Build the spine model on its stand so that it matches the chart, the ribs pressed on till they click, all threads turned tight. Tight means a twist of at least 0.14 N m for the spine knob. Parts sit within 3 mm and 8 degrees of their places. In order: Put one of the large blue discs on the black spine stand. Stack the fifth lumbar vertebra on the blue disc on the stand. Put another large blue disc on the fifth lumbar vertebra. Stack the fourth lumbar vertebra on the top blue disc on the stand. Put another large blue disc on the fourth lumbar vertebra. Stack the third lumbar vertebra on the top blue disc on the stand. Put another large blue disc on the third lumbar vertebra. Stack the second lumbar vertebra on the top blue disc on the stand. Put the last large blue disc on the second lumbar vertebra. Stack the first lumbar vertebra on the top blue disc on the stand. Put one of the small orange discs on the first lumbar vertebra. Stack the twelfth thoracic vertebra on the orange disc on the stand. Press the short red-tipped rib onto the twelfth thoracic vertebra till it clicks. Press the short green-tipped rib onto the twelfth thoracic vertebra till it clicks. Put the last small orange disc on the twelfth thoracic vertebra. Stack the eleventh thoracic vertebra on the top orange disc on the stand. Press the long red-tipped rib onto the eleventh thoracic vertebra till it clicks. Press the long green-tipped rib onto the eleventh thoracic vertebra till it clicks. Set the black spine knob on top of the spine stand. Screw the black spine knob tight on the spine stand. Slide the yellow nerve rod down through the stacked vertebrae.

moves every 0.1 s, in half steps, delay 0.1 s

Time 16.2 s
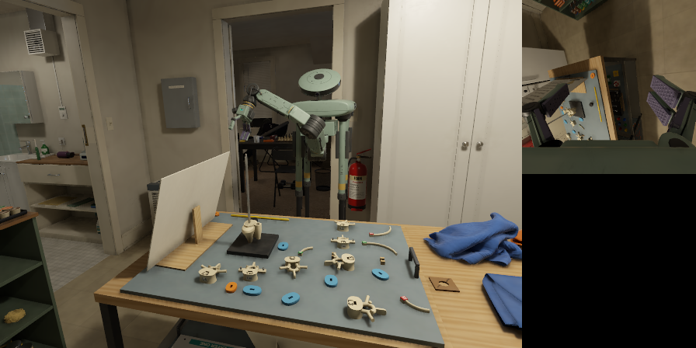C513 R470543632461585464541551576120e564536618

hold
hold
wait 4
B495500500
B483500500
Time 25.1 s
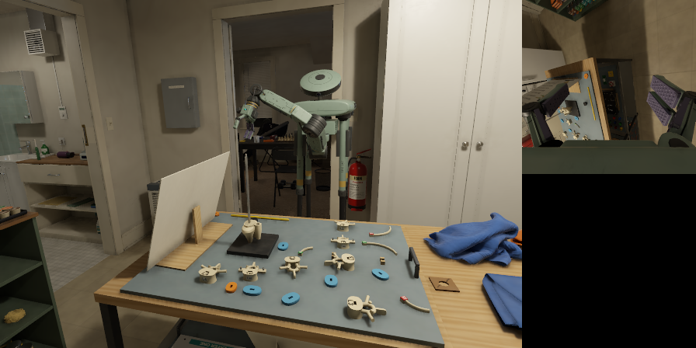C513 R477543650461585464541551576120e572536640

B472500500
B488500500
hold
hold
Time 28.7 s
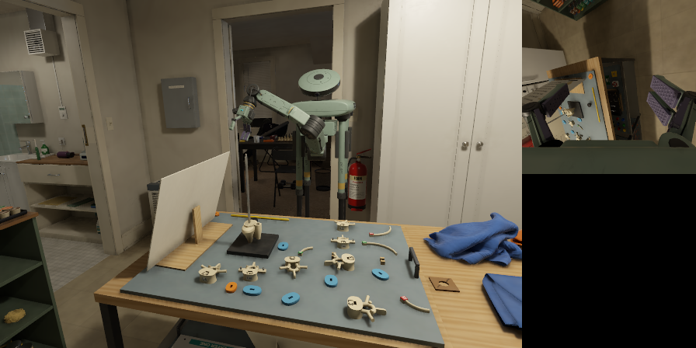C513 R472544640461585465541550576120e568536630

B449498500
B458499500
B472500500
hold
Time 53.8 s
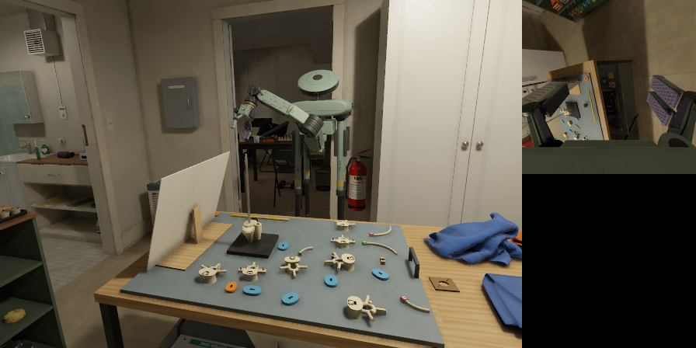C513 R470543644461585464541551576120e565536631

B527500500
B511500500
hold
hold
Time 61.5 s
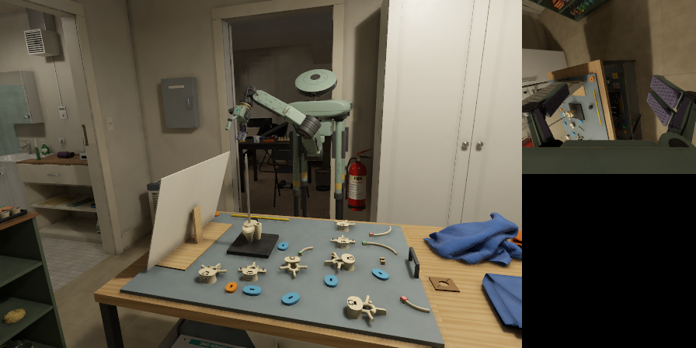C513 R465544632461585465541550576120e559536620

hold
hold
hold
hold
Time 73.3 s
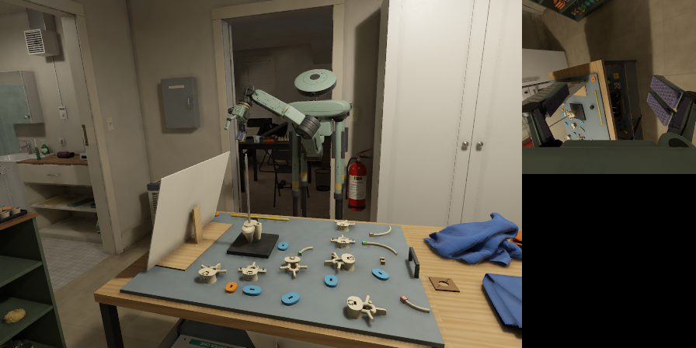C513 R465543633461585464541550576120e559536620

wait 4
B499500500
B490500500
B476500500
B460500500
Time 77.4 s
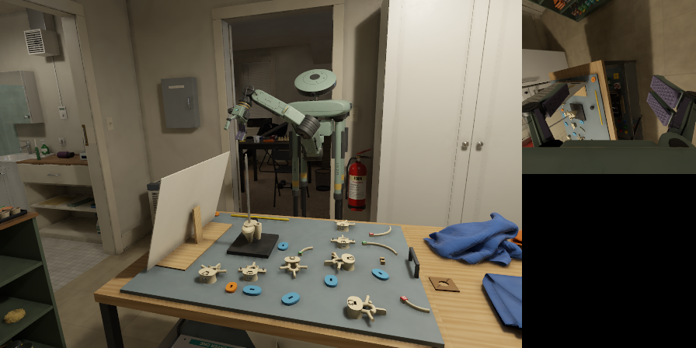C513 R464543633461585464541550576120e559536620

hold
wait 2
B495500500
B484500500
B468499500
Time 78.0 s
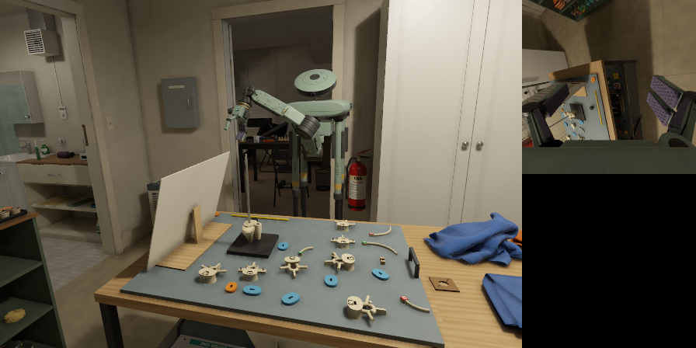C513 R465544634461585465541550576120e559536621

B454499500
B446499500
B447499501
B456499501
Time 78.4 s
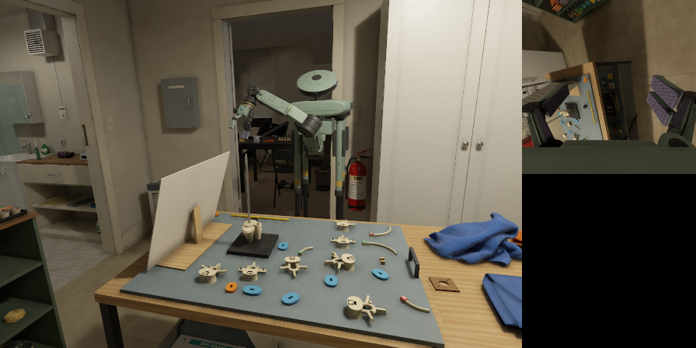C513 R471543652461585464541550576120e564536636

B471500500
B487500500
hold
hold
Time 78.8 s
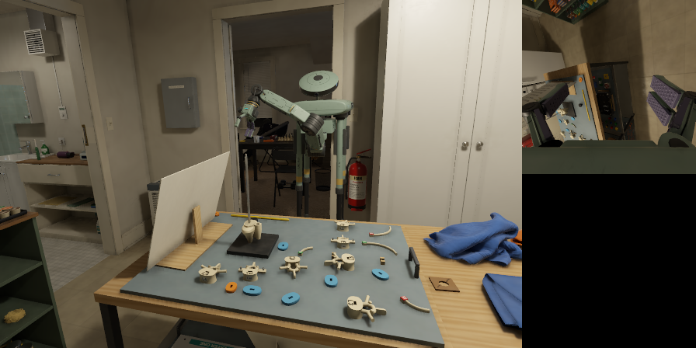C513 R475543662461585464541551576120e569536649

hold
hold
hold
hold
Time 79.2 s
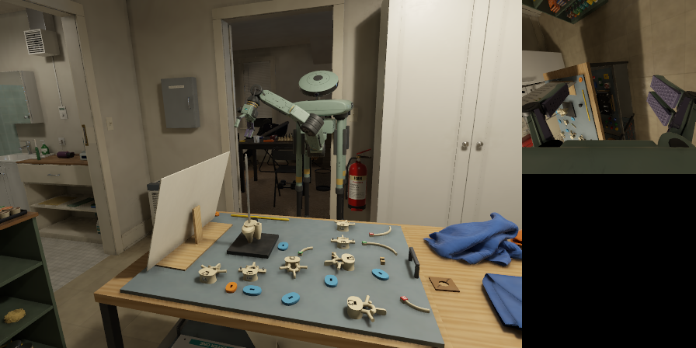C513 R475543661461585464541550576120e569536648

hold
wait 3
B505500500
B516500500
B532500500
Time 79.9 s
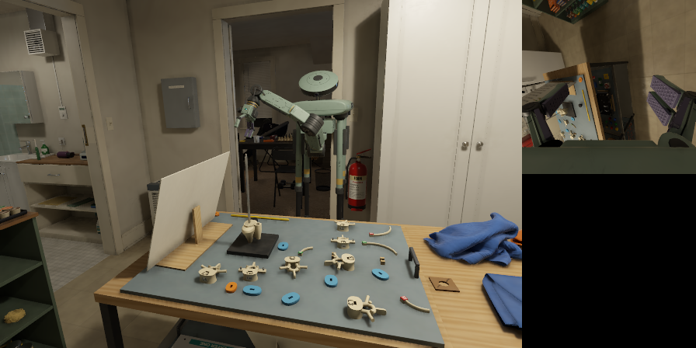C513 R475543661461585464541551576120e568536646

B547500500
B554500500
B552499499
B544499499
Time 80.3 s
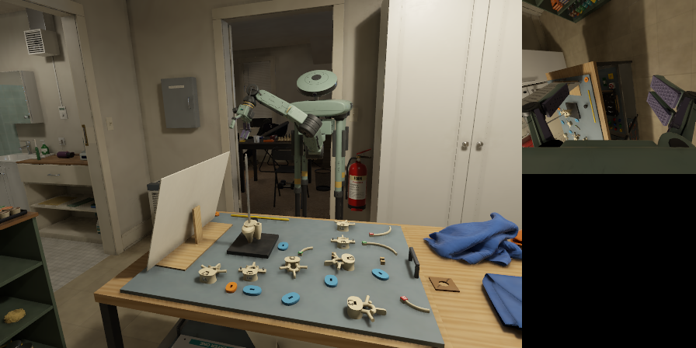C513 R468543642461585464541550576120e561536628

B530500500
hold
hold
hold
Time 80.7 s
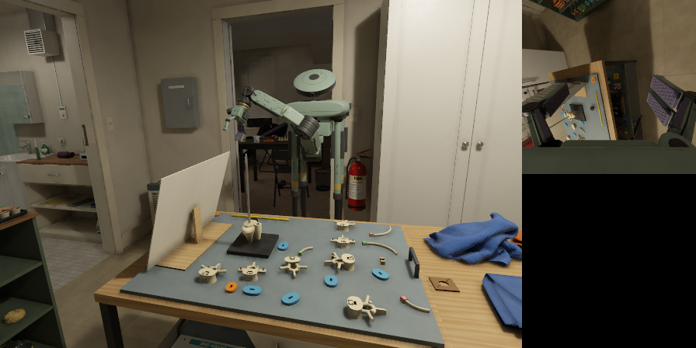C513 R464544632461585465541550576120e558536620

hold
hold
hold
hold
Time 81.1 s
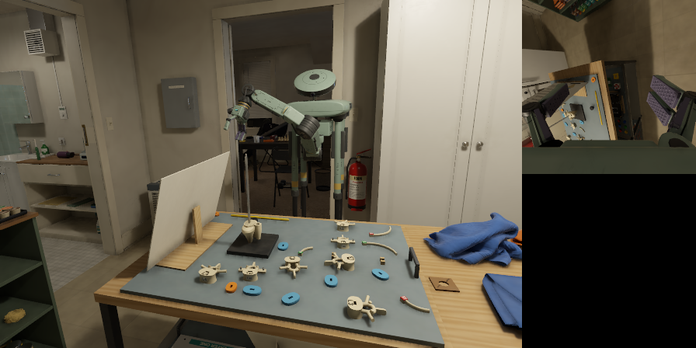C513 R464543633461585464541550576120e558536621

hold
hold
hold
hold
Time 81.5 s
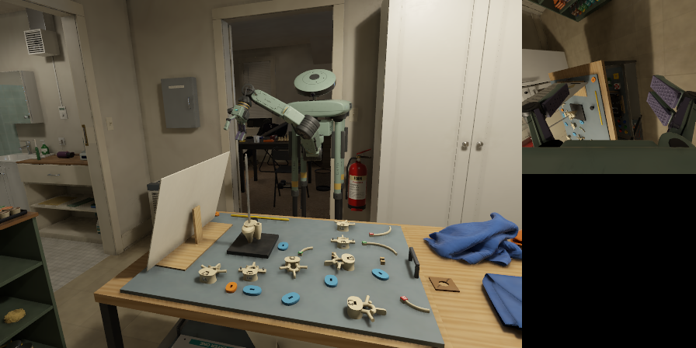C513 R464543633461585464541550576120e558536621

hold
B495500500
B483500500
B467500500
B454499500
B446499500
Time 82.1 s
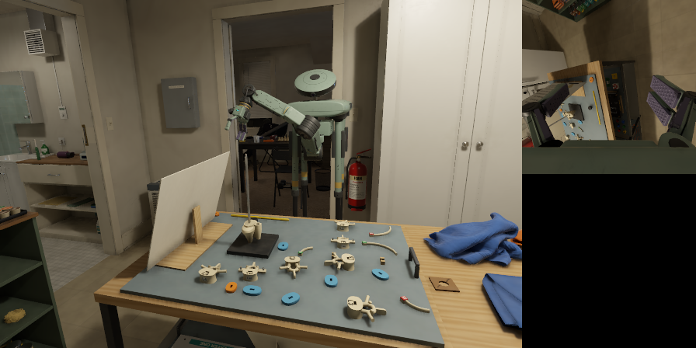C513 R467544641461585465541550576120e562536631

B448499500
B455500500
B470500500
B488500500
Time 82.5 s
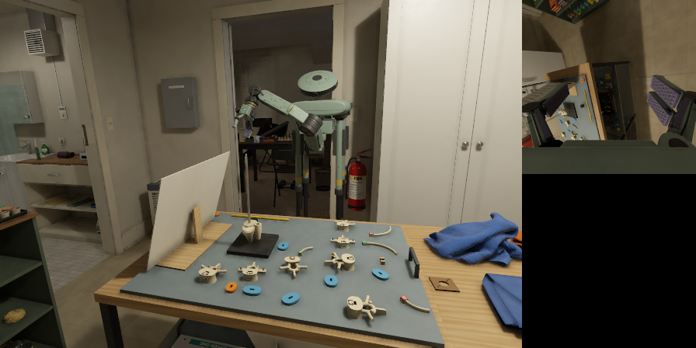C513 R474543661461585464541551576120e569536649

hold
hold
hold
hold
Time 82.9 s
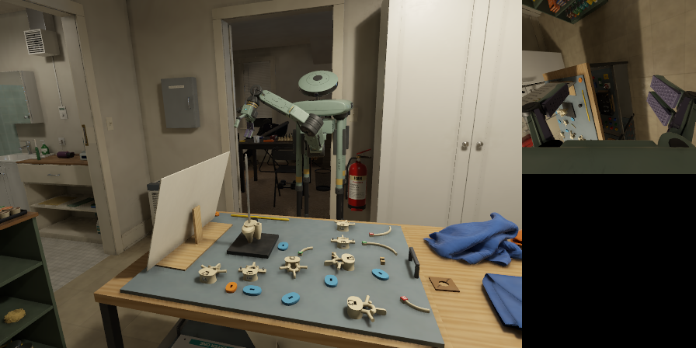C513 R474543661461585464541550576120e569536649

hold
hold
hold
hold
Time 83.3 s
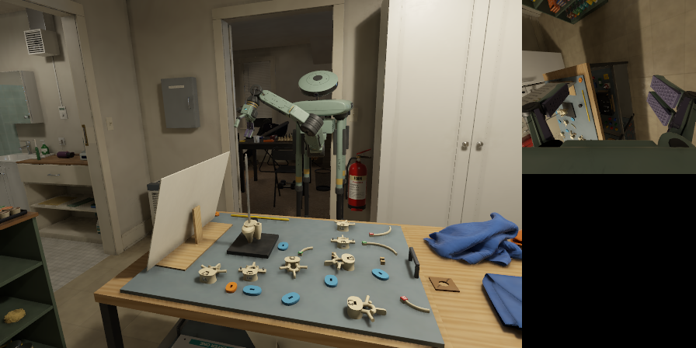C513 R474543662461585464541550576120e569536649

hold
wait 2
B505500500
B517500500
B533500500
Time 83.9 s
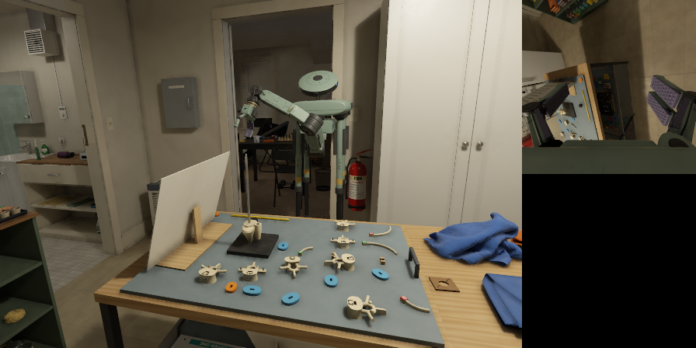C513 R474543660461585464541551576120e568536647

B546500500
B553500500
B552501500
B545501500
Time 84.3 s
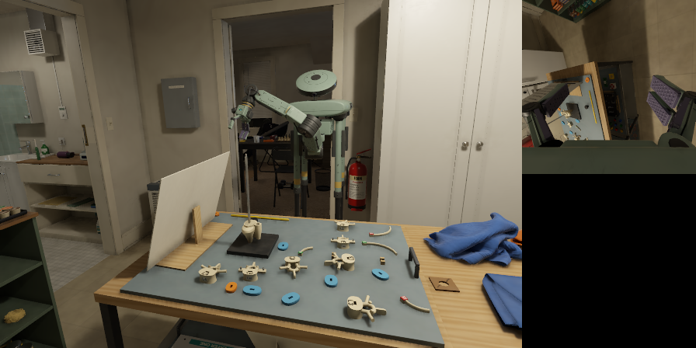C513 R467543643461585464541550576120e563536633

B530500500
hold
hold
hold
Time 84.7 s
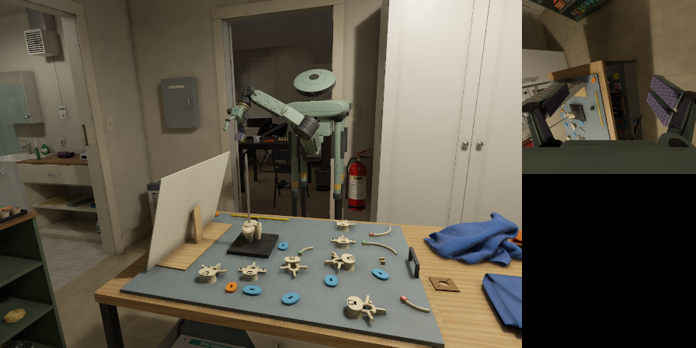C513 R463544633461585465541550576120e558536620

hold
hold
hold
hold
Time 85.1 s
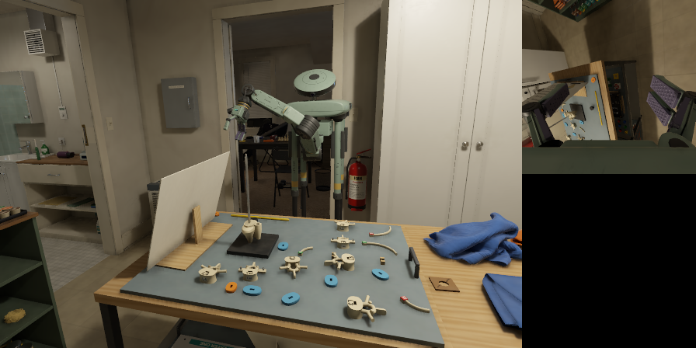C513 R464543634461585464541550576120e558536621

hold
hold
hold
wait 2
B495500500
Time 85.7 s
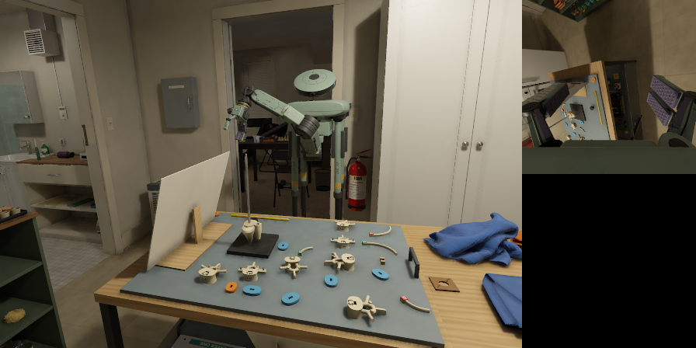C513 R464543634461585464541550576120e558536621

B484500500
B467500500
B454499500
B446499500
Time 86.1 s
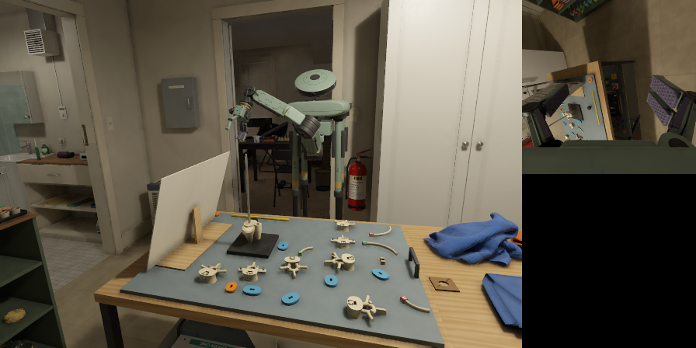C513 R468544644461585465541550576120e562536631

B449499500
B457500500
B472500500
hold
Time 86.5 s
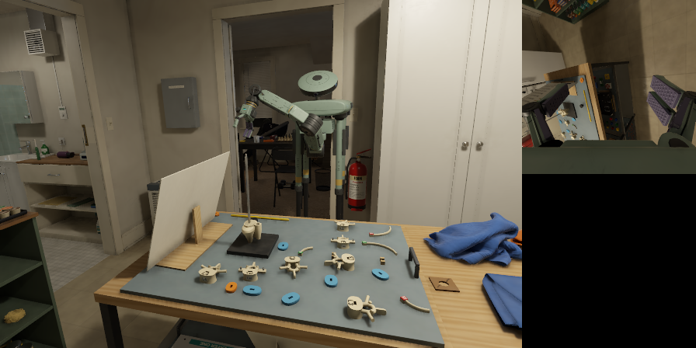C513 R474543662461585464541551576120e568536648

hold
hold
hold
hold
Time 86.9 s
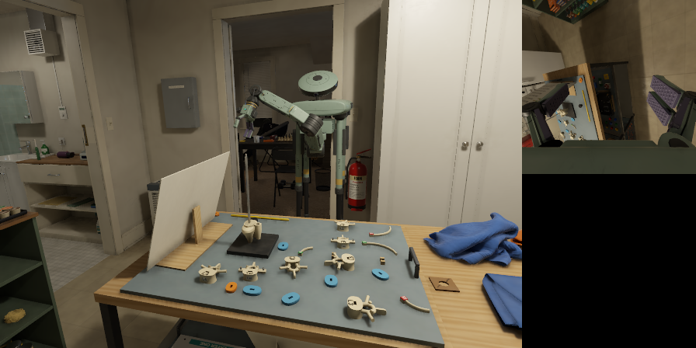C513 R474543661461585464541550576120e568536648

hold
hold
hold
hold
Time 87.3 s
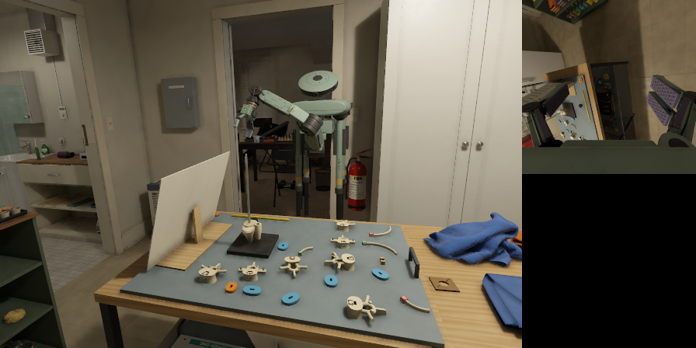C513 R474543661461585464541550576120e568536648

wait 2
B505500500
B517500500
B533500500
B546500500
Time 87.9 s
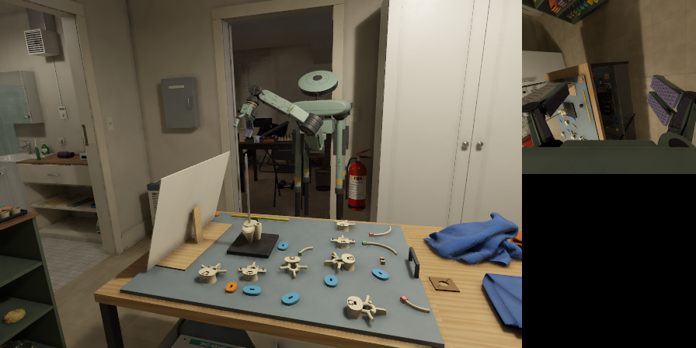C513 R473543658461585464541551576120e566536643

B554500500
B552500500
B544500500
B527500499
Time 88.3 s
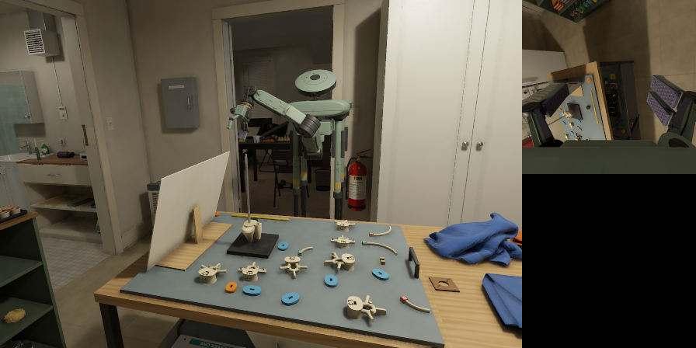C513 R466543640461585464541550576120e560536627

B511500499
hold
hold
hold
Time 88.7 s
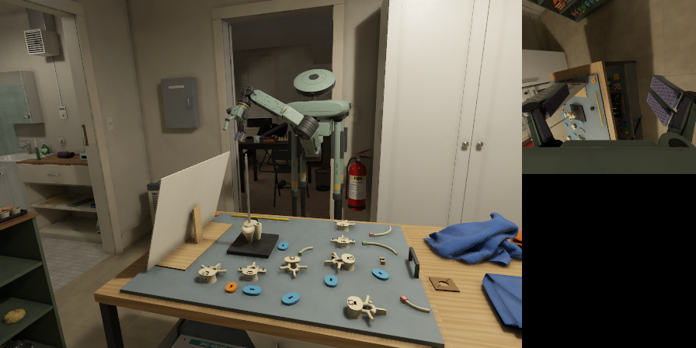C513 R463543633461585465541550576120e557536620

hold
hold
hold
hold
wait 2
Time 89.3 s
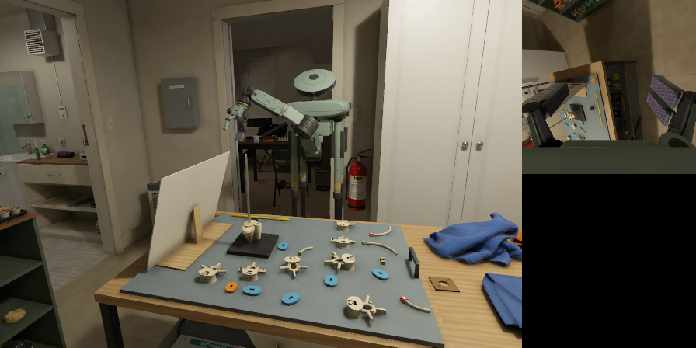C513 R463543634461585464541550576120e557536621

B499500500
B490500500
B476500500
B459499501
B449499501
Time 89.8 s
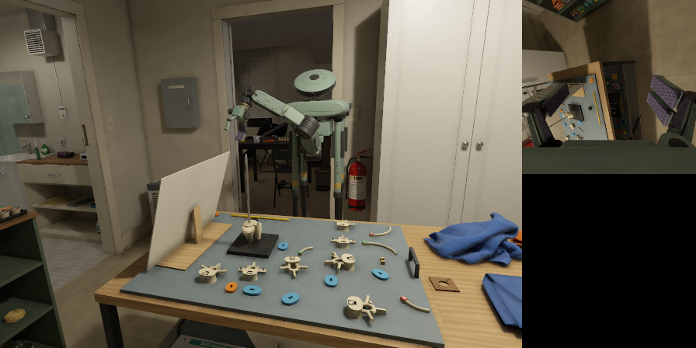C513 R465544639461585465541550576120e559536624

B447499501
B452499500
B464499500
B482499500
